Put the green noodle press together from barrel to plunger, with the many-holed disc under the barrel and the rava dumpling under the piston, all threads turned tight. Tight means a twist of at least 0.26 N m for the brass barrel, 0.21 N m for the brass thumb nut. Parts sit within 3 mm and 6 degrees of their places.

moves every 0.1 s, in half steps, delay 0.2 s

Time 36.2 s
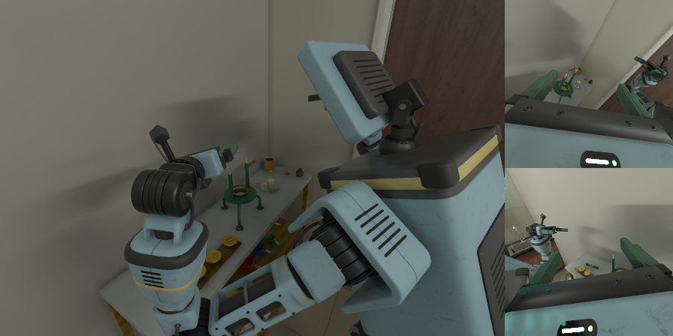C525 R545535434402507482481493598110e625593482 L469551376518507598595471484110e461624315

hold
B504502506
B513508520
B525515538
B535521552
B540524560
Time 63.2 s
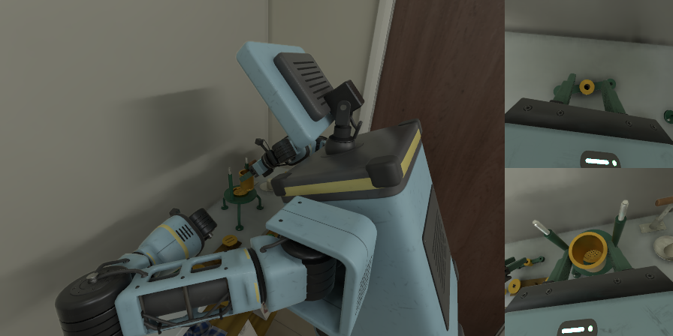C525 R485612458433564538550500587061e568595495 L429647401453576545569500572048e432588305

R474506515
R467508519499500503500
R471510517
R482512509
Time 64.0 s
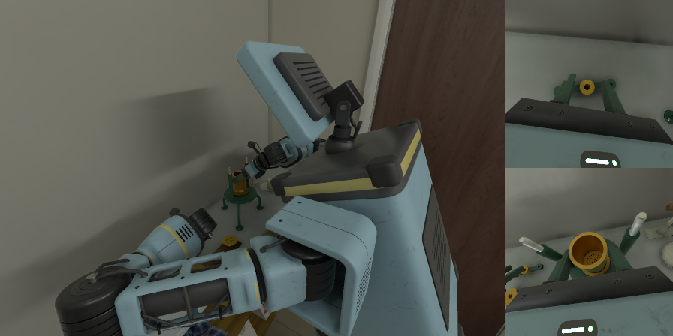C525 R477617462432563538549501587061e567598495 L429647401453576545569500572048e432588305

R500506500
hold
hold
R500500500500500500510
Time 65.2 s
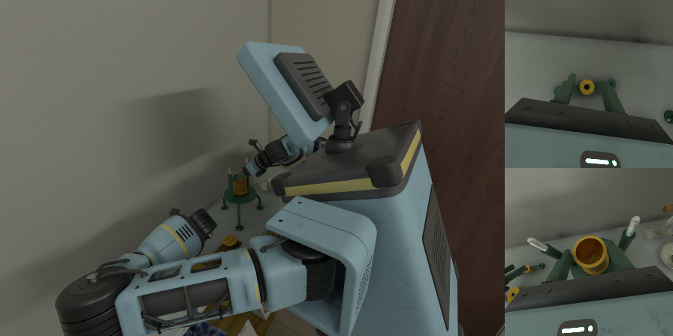C525 R479611461433563538550501587051e566595495 L429647401453576545569500572048e432588305

R501484497483498471472
R499496498481498467500
R498502501481500467500
R498502501481500467500e475474490
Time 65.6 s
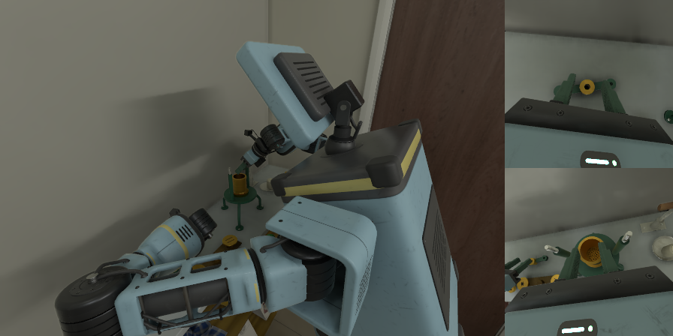C525 R479607460446579530549501587021e562589494 L429647401453576545569500572048e432588305

R498502501481498467500e481460493
R498504501481498467500e479458490
R498504501481500467500e478456488
R497502499482500466500e476450485
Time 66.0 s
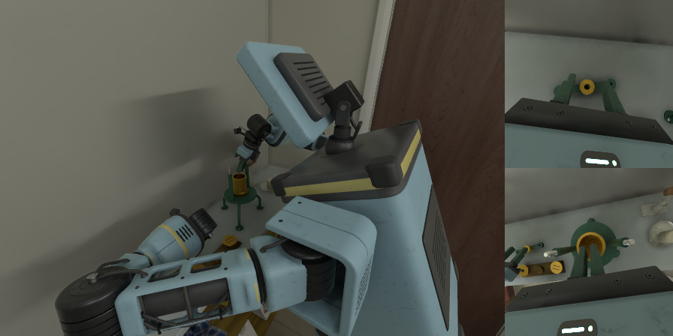C525 R479607461468593517549501587007e557582492 L429647401453576545569500572048e432588305

R497502502484500468500e473450482
R498498501483500471500e475454480
R500500500485500477500e479464483
R498500501491492482500e483474485
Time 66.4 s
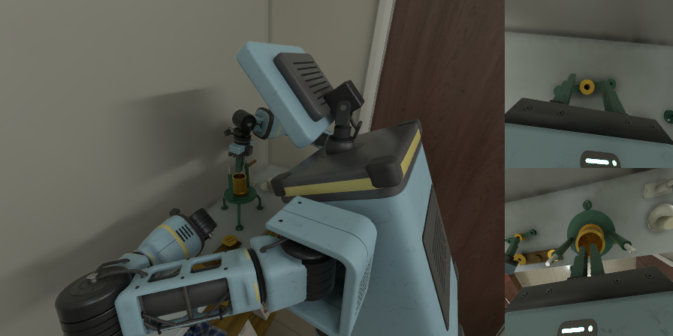C525 R478608461492600505549500587007e551572488 L429647401453576545569500572048e432588305

R498500501496456491500
R500500500499416498500e499494498
R500500500501398502500
R501498502501394502500
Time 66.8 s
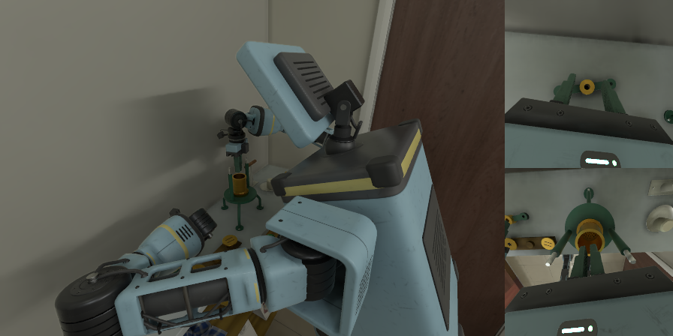C525 R478608461500600500529500596007e549569486 L429648401453576545569500572048e432588305

R500500500500394500500
R500500500501394502500
R500502500501394502500e497500499
R500500500501394502500e502484499
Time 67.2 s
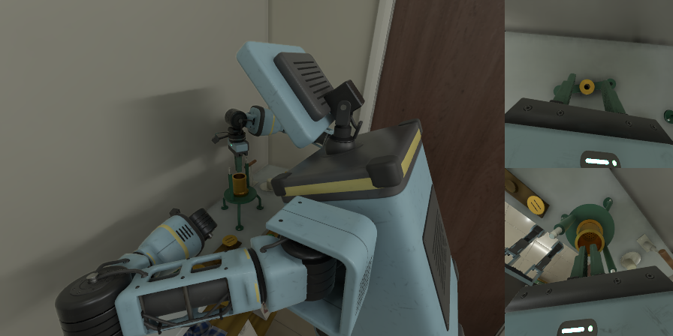C525 R478608461500600500445500584007e549570486 L429647401453576545569500572048e432588305

R500500500500394500500
R500498500501394502500
R500502500501394502500
R500500500501392502500e500498500
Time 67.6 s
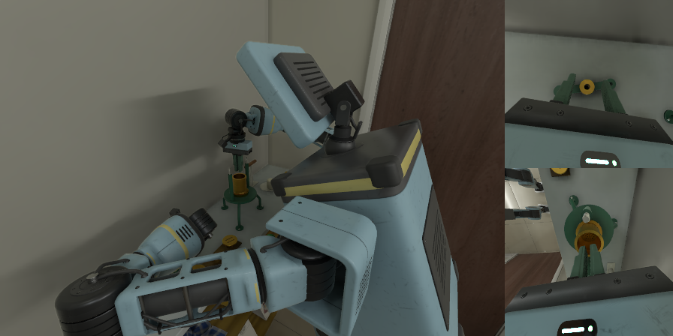C525 R478608461500600500402500520007e549569486 L429647401453576545569500572048e432588305

R500500500502392499500
R500498500500394500500
R500500500500394500500
R501500502501402502500e500496500
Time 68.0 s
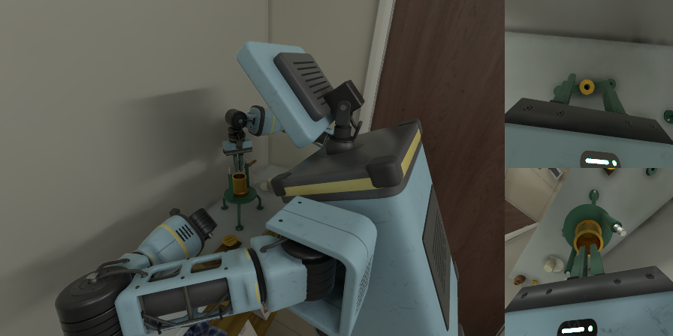C525 R478608461500600500417500445007e549569486 L429647401453576545569500572048e432588305

R500500500501438502500
R500500500500476500500
hold
hold
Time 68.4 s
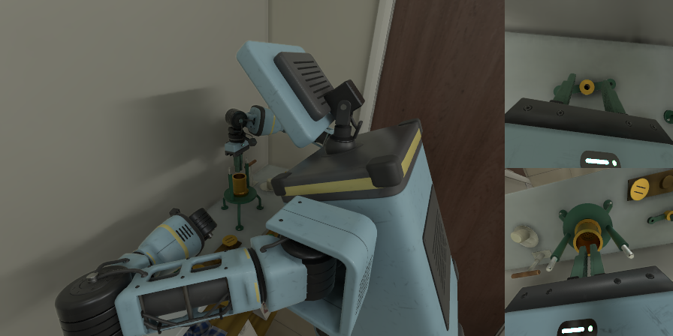C525 R478608461500600500451500413007e549569486 L429647401453576545569500572048e432588305

hold
hold
hold
R500502500
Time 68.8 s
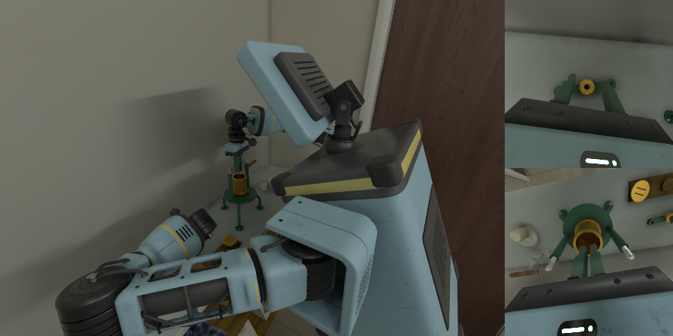C525 R478608461500600500451500413007e549569486 L429647401453576545569500572048e432588305

hold
hold
hold
R500508500
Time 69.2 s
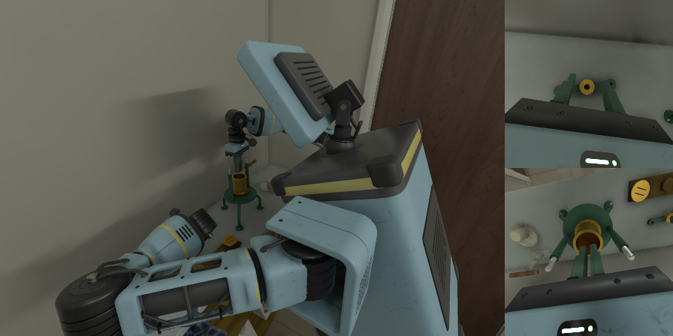C525 R478608461500600500451500413007e549569486 L429647401453576545569500572048e432588305

R500520500
R501532502502500499500
R502538503
R499534503
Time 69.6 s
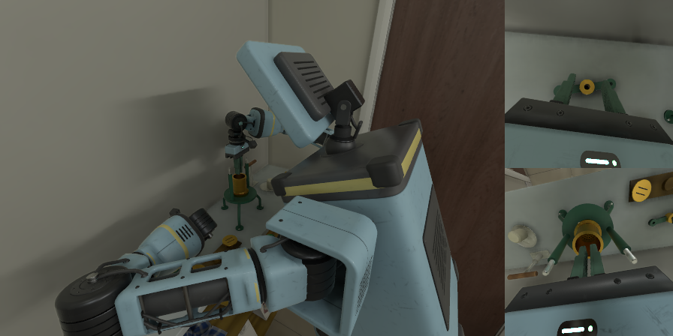C525 R478612461500600500451500413007e549571487 L429647401453576545569500572048e432588305

R499524503500500500528
R500514500
R500504500500502500500
R500500500
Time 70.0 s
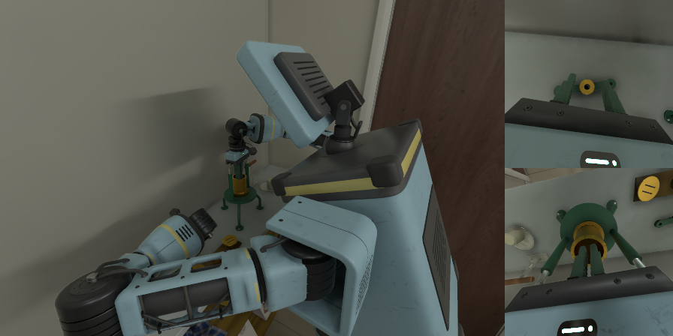C525 R478617462500600501451501413021e550574487 L429647401453576545569500572048e432588305

hold
R500500500
R500502500502508499500
R500502500502546499500
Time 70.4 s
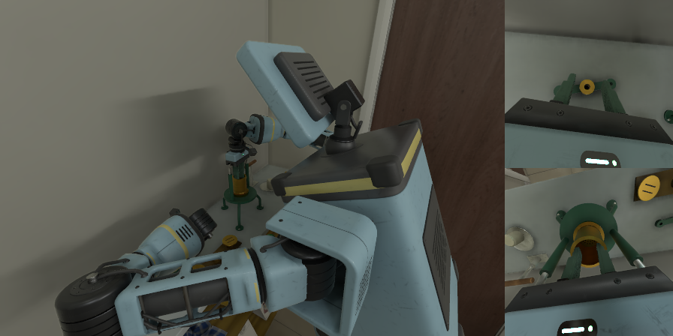C525 R478618461500600500451501413029e550574487 L429647401453576545569500572048e432588305

R501502502500586500500
R501502502500606500500
R500502500502610499500e499490498
R500502500500610500500
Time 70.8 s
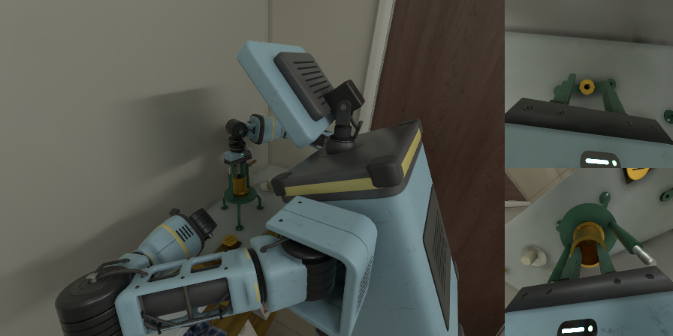C525 R478618462500600501414501450029e550574487 L429647401453576545569500572048e432588305

R500502500500610500500
R500502500500610500500
R500502500500608500500
R500502500500608500500
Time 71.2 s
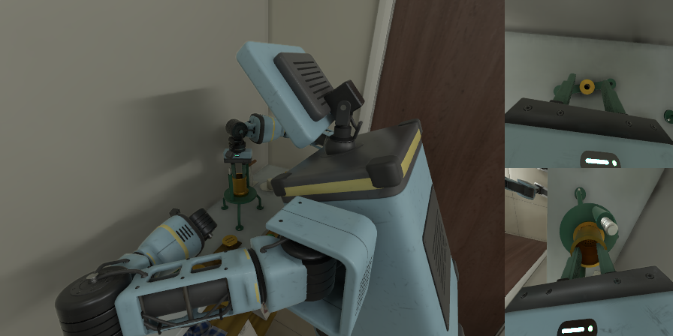C525 R478618462500600501404500528029e550572487 L429647401453576545569500572048e432588305

R500502500500610500500e499490498
R500502500500610500500
R500502500500610500500
R498502501500610500500
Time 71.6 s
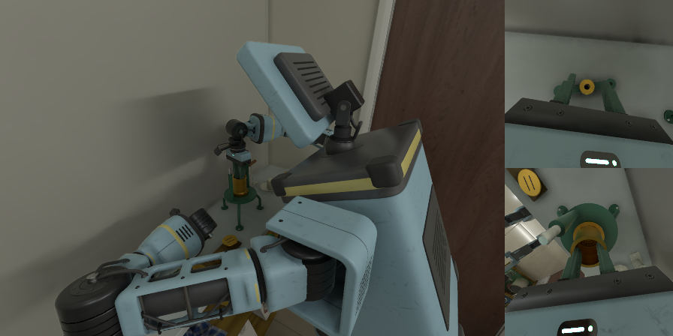C525 R478618462500600501454499589029e550571487 L429647401453576545569500572048e432588305

R498502501500610500500
R498502501500610500500
R498500501500610500500e502490499
R498500501500610500500
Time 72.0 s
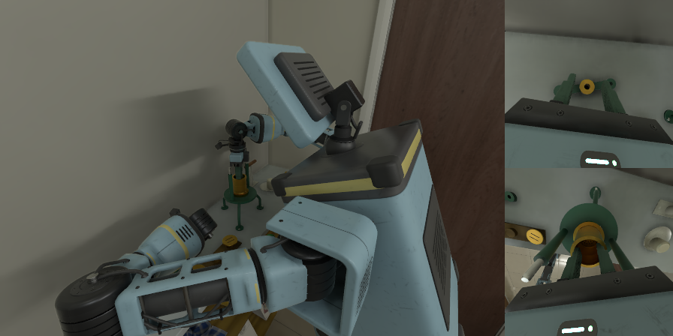C525 R479618461501600501533499594029e550570487 L429647401453576545569500572048e432588305

R498500501500610500500
R498500501501610502500
R498500501501610502500
R498500501501608502500e504488499
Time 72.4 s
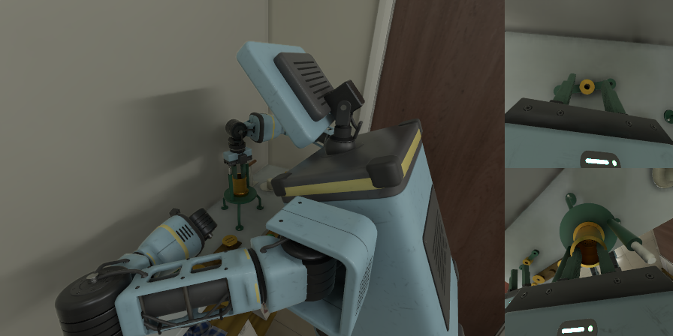C525 R478618461501600501586499550029e550569487 L429647401453576545569500572048e432588305

R498500501501608502500
R498500501501610502500
R499500503501604502500
R499500503501564502500
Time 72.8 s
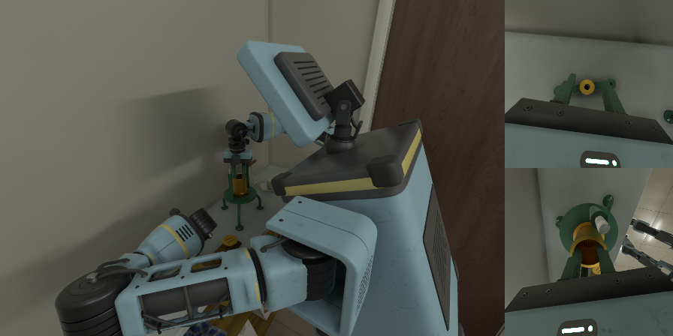C525 R478618461501600501593499463029e551566486 L429647401453576545569500572048e432588305

R499500503501524502500
hold
hold
R498500501501486502494
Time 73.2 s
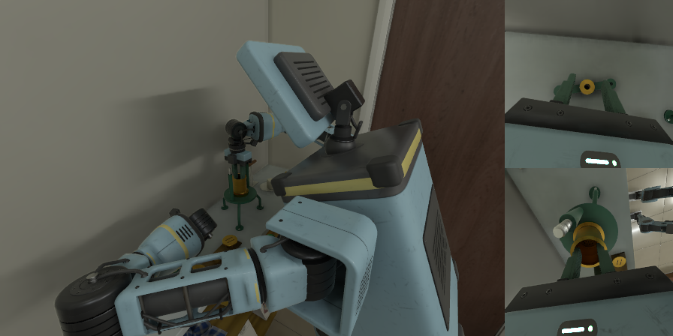C525 R478618461501600500578500437029e551566486 L429647401453576545569500572048e432588305

R500500500501466502500
R501500502501434502494
R500500500500404500496e497502499
R500500500500390500500
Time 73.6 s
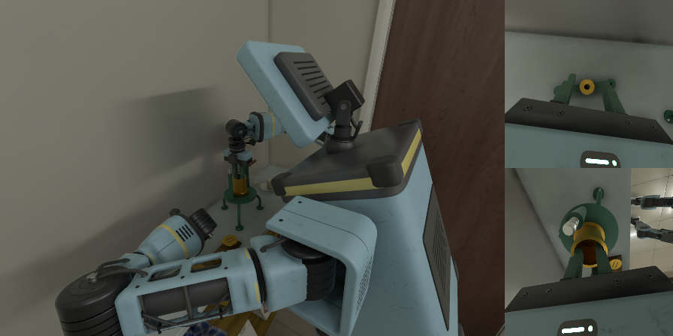C525 R478618462500600501591500459022e551566487 L429647401453576545569500572048e432588305

R499500498500388500500
R500500500500388500500
R500500500502388499500
R500500500500388500500
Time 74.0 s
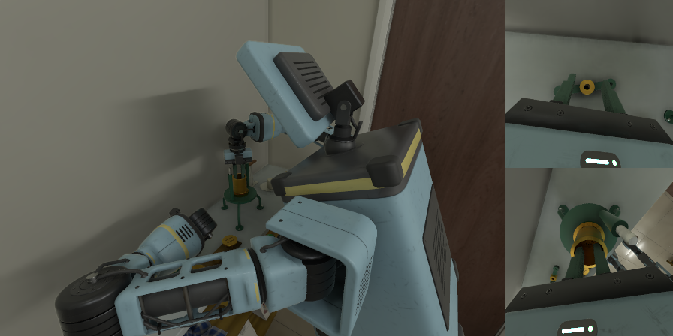C525 R478618462501600501592499539019e551568487 L429647401453576545569500572048e432588305

R500500500500388500500
R501500502500388500500e501502502
R500500500500388500500
R500500500500388500500
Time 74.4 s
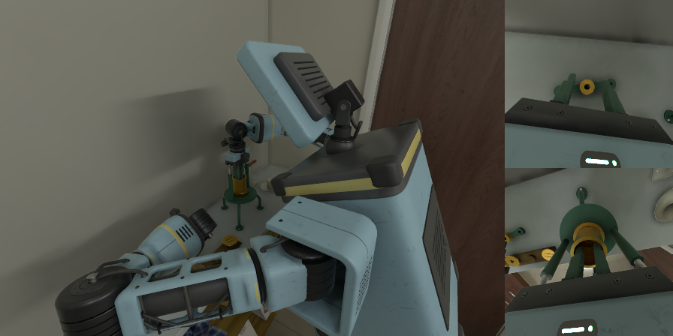C525 R478618462501600501534499594019e550570487 L429647401453576545569500572048e432588305

R500500500500388500500
R500500500500388500500
R500500500500388500500
R500500500500388500500e500502500
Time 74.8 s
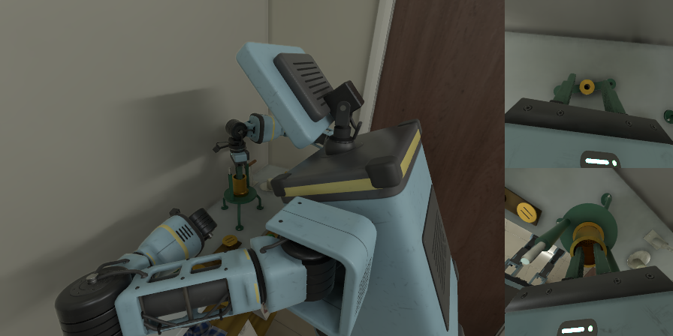C525 R478618462501600501454499589019e550571487 L429647401453576545569500572048e432588305

R500502500500388500500
R500500500500388500500
R500502500500388500500
R500498500500388500500
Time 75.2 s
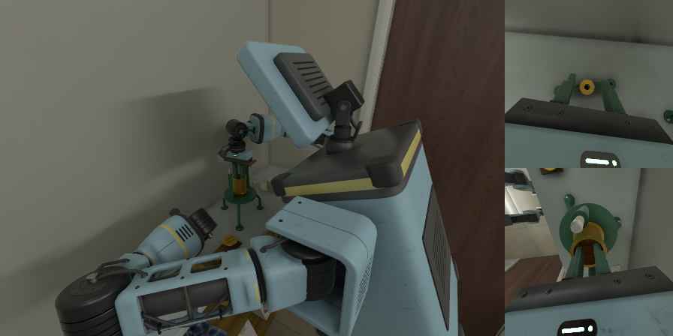C525 R478618462500600501403500526019e550572487 L429647401453576545569500572048e432588305

R500500500502388499500
R500500500502388499500e496498498
R500500500500388500500
R500500500500390500500
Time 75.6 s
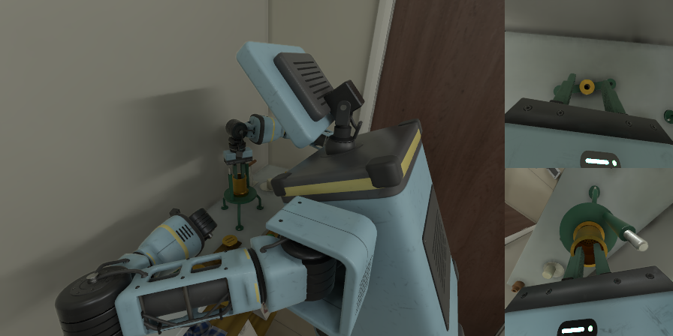C525 R478618462501600501416501446019e550573487 L429647401453576545569500572048e432588305

R500502500499390498500
R500500500500388500500
R500500500500394500516
R500500500502434499500
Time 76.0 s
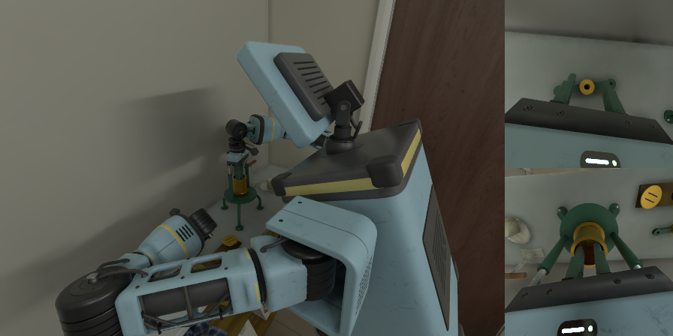C525 R478618462500600501482501402019e550575487 L429647401453576545569500572048e432588305

R500500500500484500500
R498500501500540500500
R498500501500584500500e503492501
R498500501500604500500
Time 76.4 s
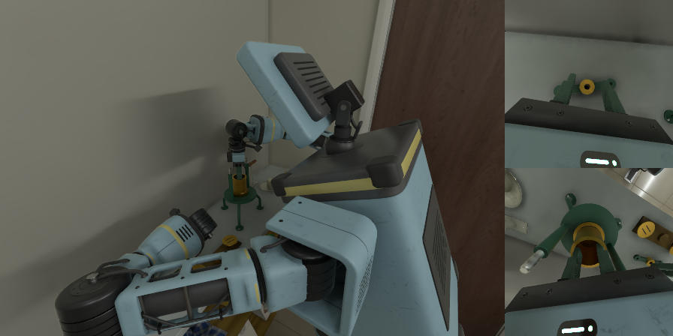C525 R478618461501600501499501400028e550575487 L429647401453576545569500572048e432588305

R498500501500608500500
R499500503500608500500
R499500503500608500500
R499500503500608500500
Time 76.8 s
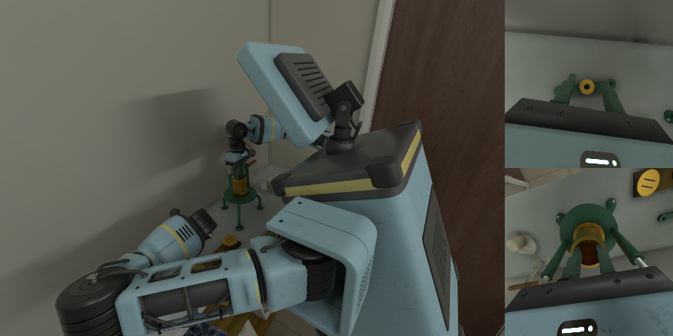C525 R478618461501600501429501429028e550574487 L429647401453576545569500572048e432588305

R498500501500608500500
R498498501500606500500e502488499
R499498503500606500500
R501498502500608500500
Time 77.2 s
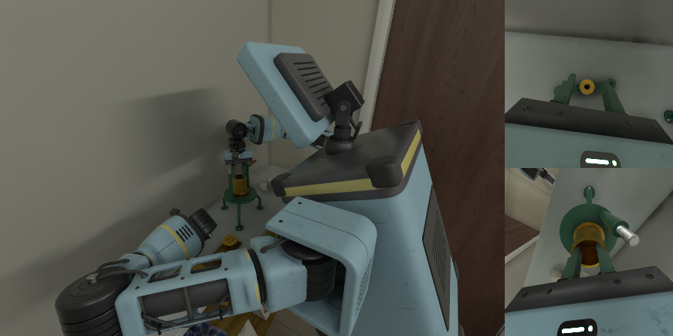C525 R478618461501600501400501500028e550573487 L429647401453576545569500572048e432588305

R501498502500608500500
R501498502500608500500
R501498502500606500500
R501498502500606500500
